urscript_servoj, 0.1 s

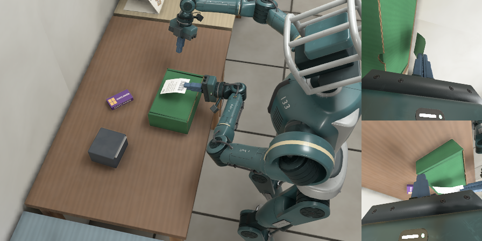R joints 72 48 -66 65 92 -84 -57, 580 -329 966, 11 32 -94, -94 34 1, 0. L joints 52 -14 -97 74 -28 -91 7, 495 -162 947, 99 0 -14, 14 0 99, 0. Torso joints 428. Base. Camera 168 845 2222, 19 -54 -82, -96 -29 -3
servoj([1.2625, 0.8434, -1.1532, 1.1361, 1.6009, -1.4644, -0.9867]) # right
rq_move(255) # right
servoj([0.9156, -0.2431, -1.6859, 1.2877, -0.4873, -1.5887, 0.1169]) # left
rq_move(255) # left
set_torso([0.428])
set_base([0.000, 0.000, 0.0000])

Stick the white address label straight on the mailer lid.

servoj([0.9162, -0.2411, -1.6853, 1.2938, -0.4871, -1.5920, 0.1146]) # left
rq_move(254) # left
set_base([0.000, 0.000, -0.0001])
